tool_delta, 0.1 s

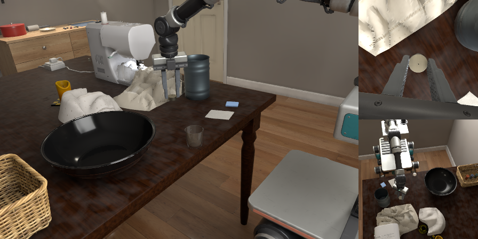R -55 414 1055, -2 99 11, 99 0 15, 35. Camera 472, -3 45 89, 100 6 0

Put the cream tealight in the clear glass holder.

R444498467500500500496
